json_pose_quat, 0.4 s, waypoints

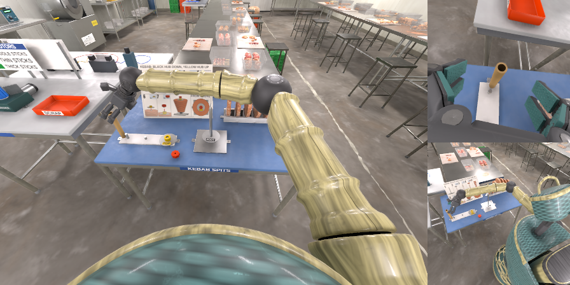R 680 515 879, 10 67 -73, 99 -15 0, 108. Base. Head 6 47. Camera 130 9 1316, 68 7 -73, 11 -99 0
{"arm": {"position": [0.680, 0.515, 0.879], "rotation": [0.240, -0.705, -0.608, -0.276], "gripper": 0.108}, "base": [0.000, 0.000, 0.000], "head": [0.108, 0.817]}

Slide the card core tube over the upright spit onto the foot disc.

{"arm": {"position": [0.685, 0.543, 0.847], "rotation": [0.242, -0.704, -0.607, -0.279], "gripper": 0.070}}
